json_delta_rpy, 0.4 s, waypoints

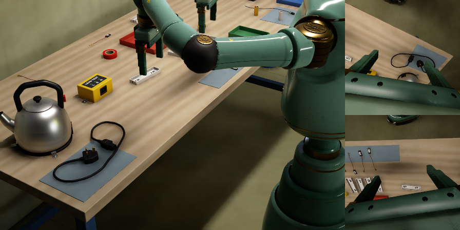R 462 -113 264, 0 0 -100, 0 100 0, 110. L 504 276 289, 0 0 -100, 0 100 0, 110. Base. Camera -108 1554 1006, 33 -77 -54, -92 -38 -2

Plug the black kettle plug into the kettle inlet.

{"right": {"position": {"x": -0.4, "y": -0.6, "z": 0.1}, "rotation": {"roll": 0.0, "pitch": -0.1, "yaw": 0.0}}, "left": {"position": {"x": -0.5, "y": -0.5, "z": 0.4}, "rotation": {"roll": 0.0, "pitch": -0.1, "yaw": 0.0}}, "base": {"forward": 40.6, "left": 43.3, "turn_left": -5.9}}
